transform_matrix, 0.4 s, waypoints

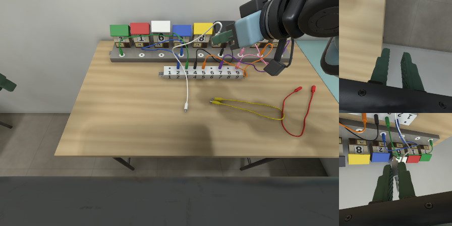R 561 -128 217, 61 44 -66, -59 81 0, 10. L 435 391 183, 8 0 -100, 8 100 0, 20. Base. Head 0 60. Camera 214 0 439, 50 0 -87, 0 -100 0
right matrix: -0.534 -0.588 0.607 0.561 -0.386 0.809 0.444 -0.128 -0.752 0.003 -0.659 0.217; gripper: 0.010
left matrix: -0.993 0.083 0.081 0.435 0.083 0.997 -0.005 0.391 -0.081 0.002 -0.997 0.183; gripper: 0.020
base: 0.000 0.000 0.000
head: 0.001 1.052

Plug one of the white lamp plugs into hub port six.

right matrix: -0.677 -0.325 0.660 0.601 -0.234 0.946 0.225 -0.148 -0.698 -0.002 -0.717 0.167; gripper: 0.000
left matrix: -0.993 0.088 0.077 0.435 0.088 0.996 -0.006 0.391 -0.077 0.001 -0.997 0.182
head: -0.002 1.051
